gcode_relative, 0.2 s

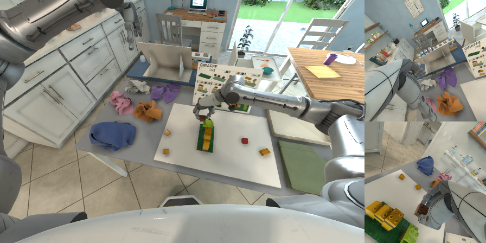R 562 -147 170, 2 -1 -100, 16 99 -1, 26, tips 15 30 133, 25 72 135, 8 72 135, -11 46 60. L 688 140 515, 0 0 -100, -100 0 0, 104, tips 9 10 133, 25 -112 135, 6 -113 135, -11 -113 131. Base. Camera 130 -5 724, 59 -4 -81, -6 -100 0

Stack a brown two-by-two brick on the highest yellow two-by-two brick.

T1 G91 G1 X-30.1 Y-14.9 Z7.4 A0.4 B0.1 C-2.7 S11.1
